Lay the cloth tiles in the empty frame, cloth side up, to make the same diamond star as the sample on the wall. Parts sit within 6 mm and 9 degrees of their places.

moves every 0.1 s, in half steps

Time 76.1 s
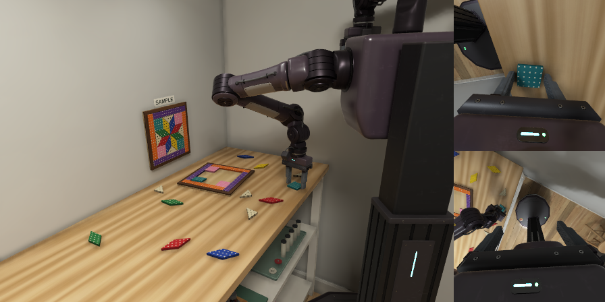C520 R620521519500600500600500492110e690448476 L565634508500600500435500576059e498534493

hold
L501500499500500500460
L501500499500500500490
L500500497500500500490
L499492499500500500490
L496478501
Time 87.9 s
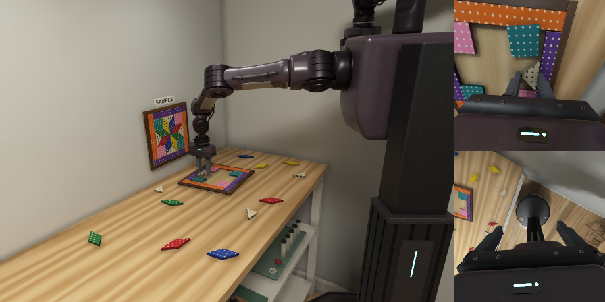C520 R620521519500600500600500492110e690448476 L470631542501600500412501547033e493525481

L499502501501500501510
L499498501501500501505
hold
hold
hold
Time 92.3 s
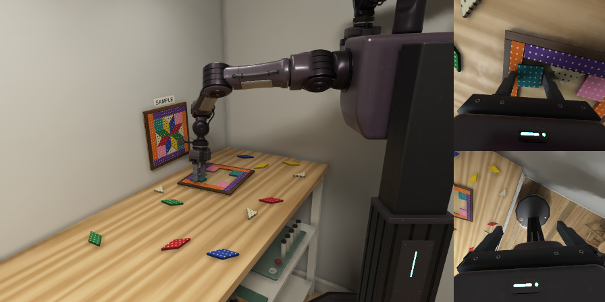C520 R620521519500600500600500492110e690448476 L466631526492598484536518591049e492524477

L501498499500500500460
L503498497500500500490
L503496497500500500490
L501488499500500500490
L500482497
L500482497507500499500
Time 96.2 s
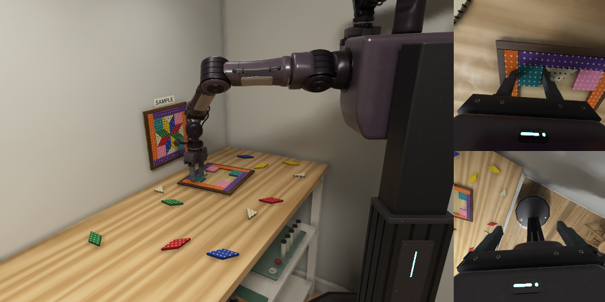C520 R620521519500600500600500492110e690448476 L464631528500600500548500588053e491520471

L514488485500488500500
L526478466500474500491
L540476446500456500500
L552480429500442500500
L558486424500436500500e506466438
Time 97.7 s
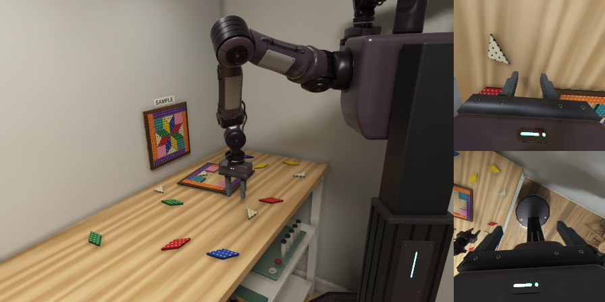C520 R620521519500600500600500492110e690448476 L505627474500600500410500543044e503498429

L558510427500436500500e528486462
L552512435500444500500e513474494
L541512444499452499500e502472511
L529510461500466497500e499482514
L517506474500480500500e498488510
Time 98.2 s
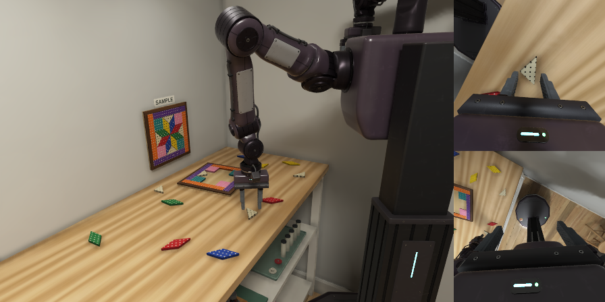C520 R620521519500600500600500492110e690448476 L516630460501600500400501499044e507493426

L509502486500492500500e498496507
L506500495500498500500
L503498497
hold
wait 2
L499500499
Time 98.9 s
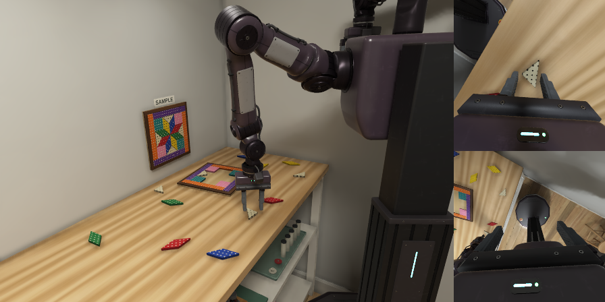C520 R620521519500600500600500492110e690448476 L517630459500600500400500497044e507492427

L499502499
hold
hold
hold
L503506500e491506511
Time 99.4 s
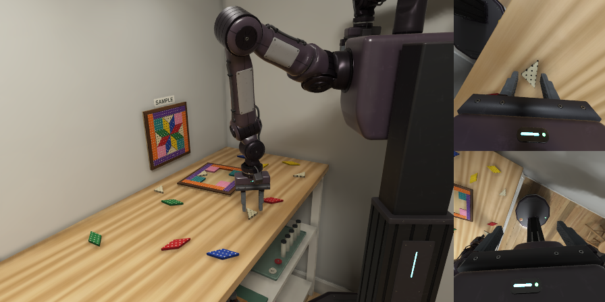C520 R620521519500600500600500492110e690448476 L516631459500600500400500497044e506493427

L503514503e482510522
L504516502e480510526
L503514500500500500460e483508526
L501506499500500500460
L501500499501500501460
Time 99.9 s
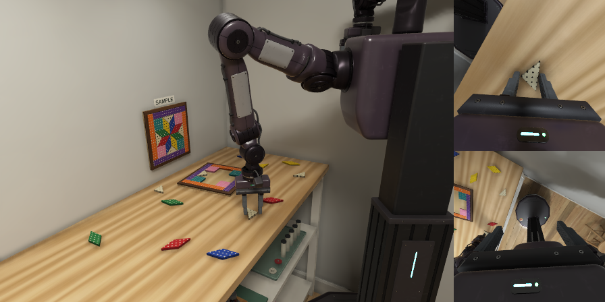C520 R620521519500600500600500492110e690448476 L517634460500600500400500497034e502495433

L501498499501500501461
hold
hold
L501496499
L499484501500498500500
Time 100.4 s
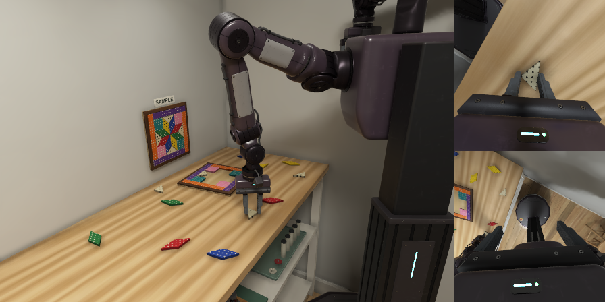C520 R620521519500600500600500492110e690448476 L517633460500600500400500497033e502494433

L495472507500494500500
L483470526500484500500
L469474549500474500500
L452482572500464500500
L443488589500456500500
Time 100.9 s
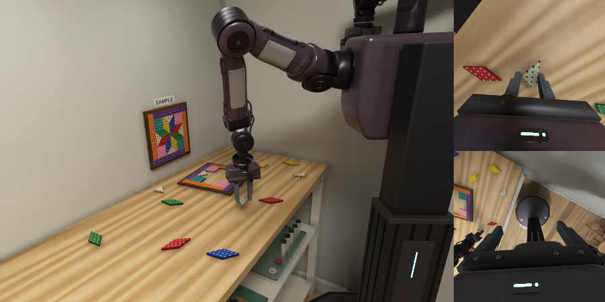C520 R620521519500600500600500492110e690448476 L508627473500600500403500474033e503493432

L437494597500452500500e470544529
L437496597500452500500e468550536
L440498594501452501500e471546545
L440498594501452501500e471546555
L438500593500452500500e474546561
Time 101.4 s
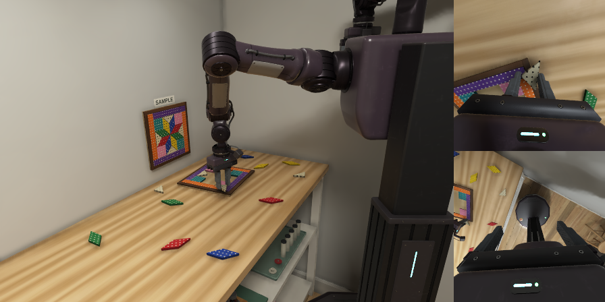C520 R620521519500600500600500492110e690448476 L490627500501600500425501434033e495505443

L438502593500452500500e476546567
L447508582500458503500
L455510570500464503500
L469508546501474501500
L481504527501486501500
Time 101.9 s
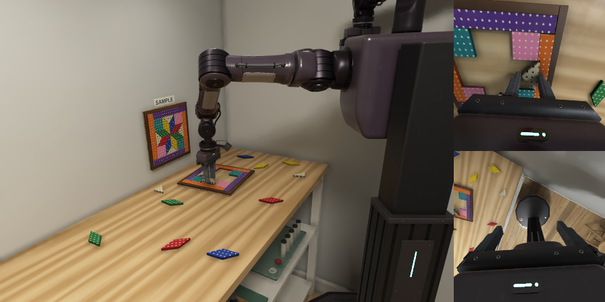C520 R620521520500600500600500492110e690448476 L478629519500600500451500413033e491515459

L494500511501494501500
hold
hold
hold
L501502499
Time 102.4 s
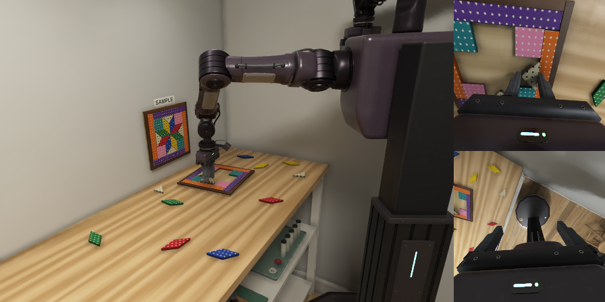C520 R620521519500600500600500492110e690448476 L477629520500600500452500412033e491515461

L503504497500498500500
L503506497
L502508496
L500506494
L500502494500500500510
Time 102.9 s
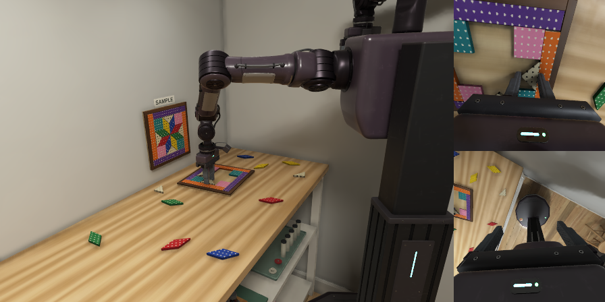C520 R620521519500600500600500492110e690448476 L477631519500600500453500412033e491516461

L502500496500500500505
hold
L502498496
hold
hold
hold
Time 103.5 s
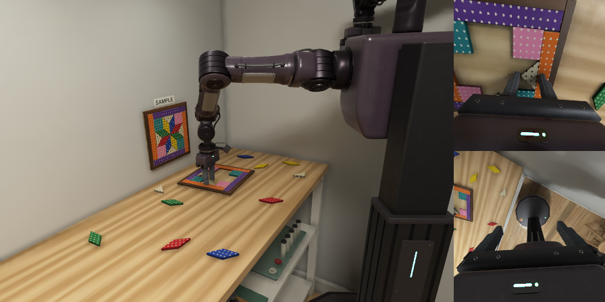C520 R620521519500600500600500492110e690448476 L477632519500600500453500412038e491516461

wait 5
L503496500
hold
hold
hold
L523488498500514500500
L548478503500528500506
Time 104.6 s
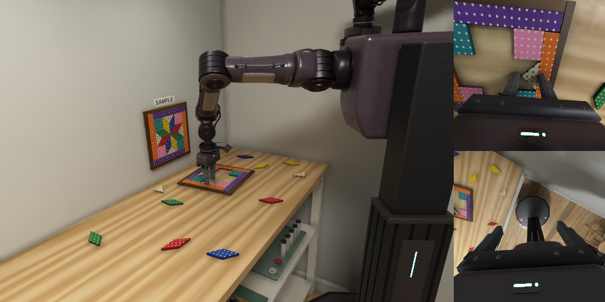C520 R620521519500600500600500492110e690448476 L479631519500600500449500414038e491515461

L576476507500546500500
L597482510500560500500
L608488510500566500500
L611492513500568500500
L610496512500568500500
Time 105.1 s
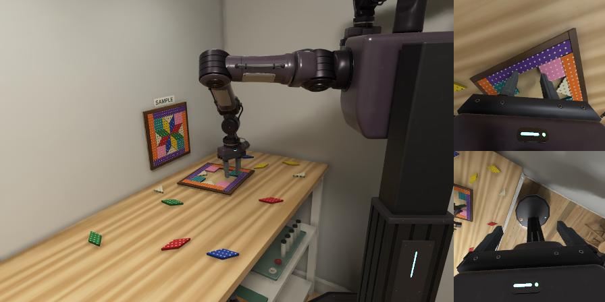C520 R620521519500600500600500492110e690448476 L504626522500600500412500453044e491515462

L610498509499568499500
L608498510499566499500
L610498512500566500500
L610498512501566499500
L610498512500566500500
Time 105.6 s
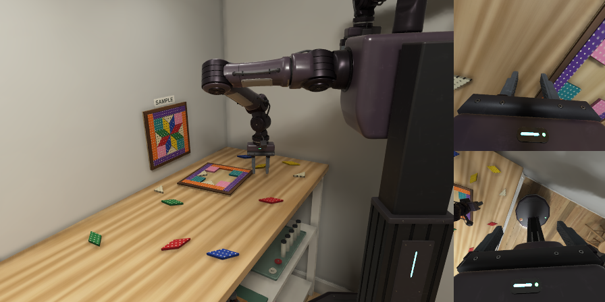C520 R620521519500600500600500492110e690448476 L534626526500600500401500515044e492523476

L610498512500568500500
L610500512500568500500e531540588
L610504512500566500500e541538594
L607508512500564500500e551538594
L596512508500558500500e554536581
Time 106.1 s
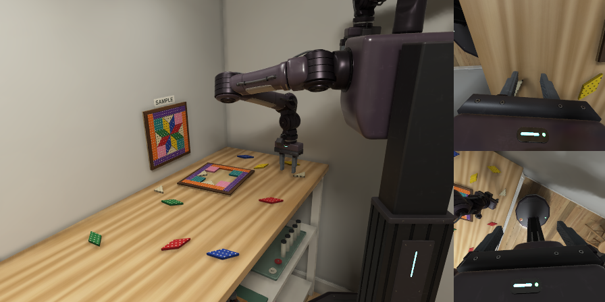C520 R620521519500600500600500492110e690448476 L564628530500600500430500571044e502534501

L579512507500548500500e552528567
L555510504500534500500
L534506502500522500500
L517502498
L506500497501502499500
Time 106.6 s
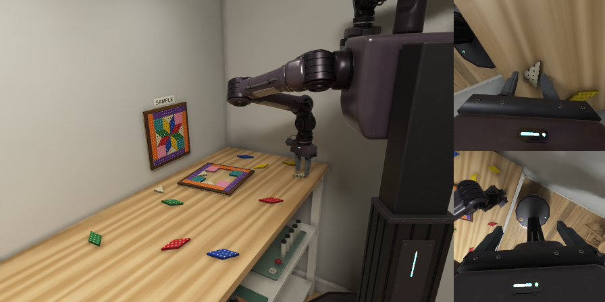C520 R620521519500600500600500492110e690448476 L577630531500600499454500589044e511539512

L501498499
L501498499
L503500500
L503508503
L501514504
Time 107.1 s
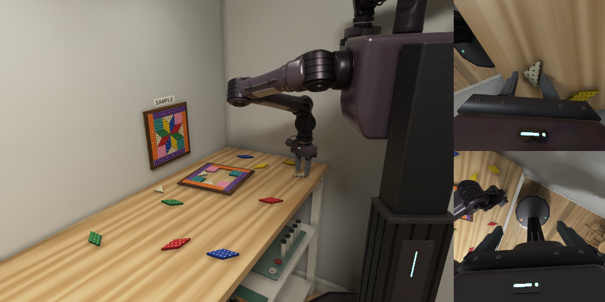C520 R620521519500600500600500492110e690448476 L578631532500600500453500589044e511539512

L501516504
L501512501500500500460
L501506499500500500460
L503502497500500500460
hold
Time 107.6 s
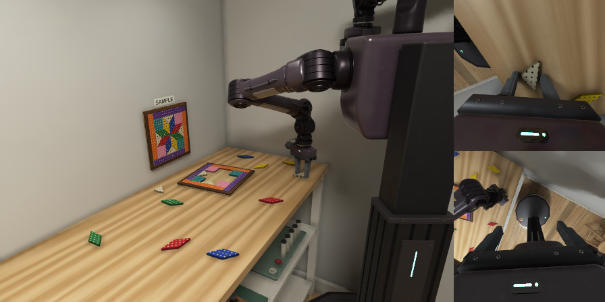C520 R620521519500600500600500492110e690448476 L578634533500600500453500588044e512540512

hold
L500498497500500500465
L500496497
L499484499500502500500
L494470500500506500500
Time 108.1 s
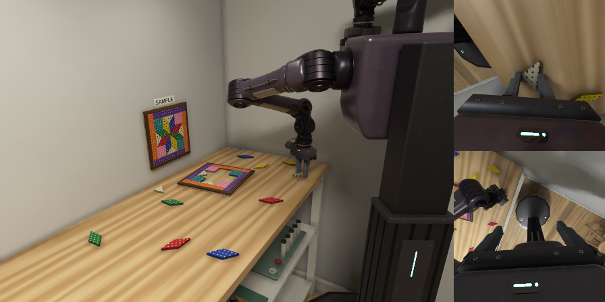C520 R620521519500600500600500492110e690448476 L577633532500600500454501589033e511540512

L482468498500518500500
L466474495501532501500
L451482493500548500500
L440486492500558500500
L435492494500562500500
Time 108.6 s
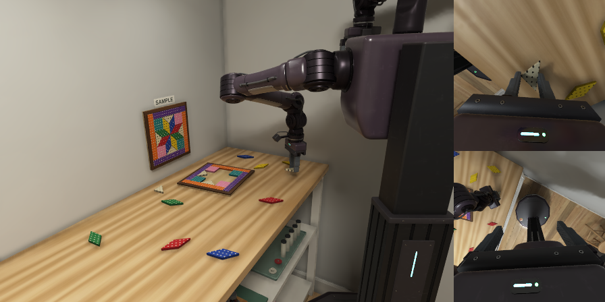C520 R620521519500600500600500492110e690448476 L566627532500600500487500599033e503534503

L437496492500562500500
L438498494500562500500
L435498494501564501500
L435500494501564501500
L435498494500562500500
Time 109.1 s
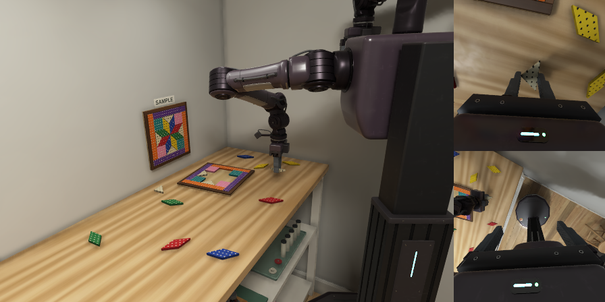C520 R620521519500600500600500492110e690448476 L548626530500600500545500589033e495528489

L435498494500562500500
L435498494500564500500
L435498494500564500500
L435498494500564500500
L438498494500564500500
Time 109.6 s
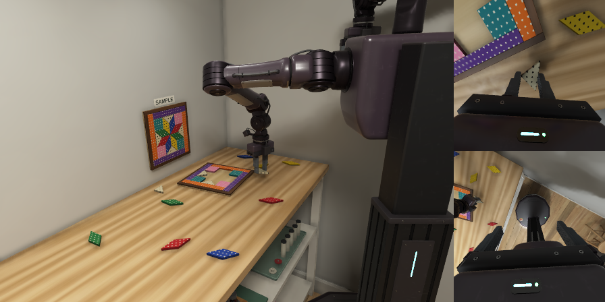C520 R620521519500600500600500492110e690448476 L530626529500600500588500548033e492523476

L435498494501564501500
L435498494500562500500
L435498494500562500500
L437500492500564500500
L438504494500562500500
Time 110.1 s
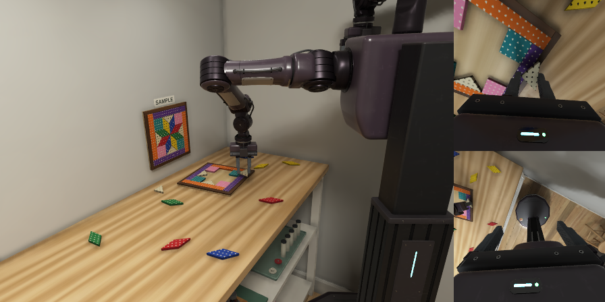C520 R620521519500600500600500492110e690448476 L512627527500600500600500491033e491519468

L444506494500556500500
L454508493501546501500e498502489
L468508497501532501500
L482506498500520500500
L493502498500510500500
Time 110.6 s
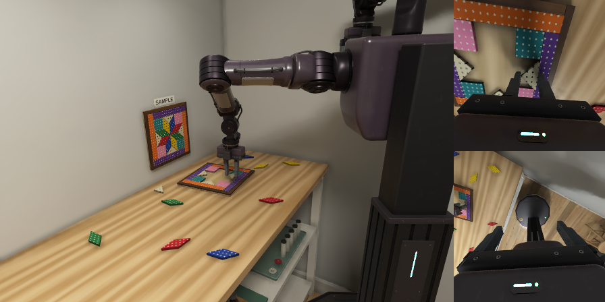C520 R620521519500600500600500492110e690449476 L500629527500600500589500455033e491518466

L500500497500504500500
hold
hold
L501500499
L500502497500502500500
L500506497
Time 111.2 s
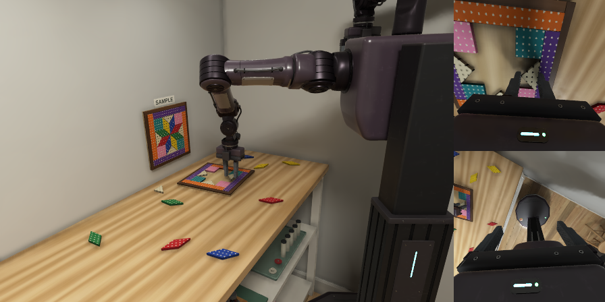C520 R620521519500600500600500492110e690449476 L500630527500600500588500453033e491518466

L501508499
L503506497
L504502496500500500510
L504500496500500500505
hold
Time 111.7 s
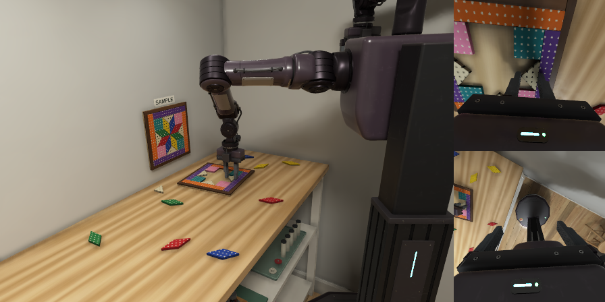C520 R620521519500600500600500492110e690449476 L500631526500600500588500452033e491519467

hold
hold
hold
hold
hold
L495486497501486501500
